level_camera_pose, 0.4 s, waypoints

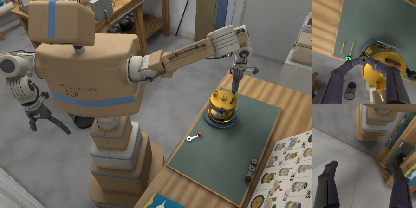R -483 714 543, 0 100 0, 99 0 -16, 126, tips 0 -74 146, 0 74 147. L 325 831 833, -1 100 0, -19 0 -98, 16, tips 0 16 144, 0 -16 145. Base. Camera 999, -6 74 67, 100 8 0
R379678386500600500599500484126t500500500i500500500 L581708458499600500481500402016t500500500i500500500 B500500500

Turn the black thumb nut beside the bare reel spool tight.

R379678386500600500599500485126 L581708458500600500479500402001t500461474i500552456
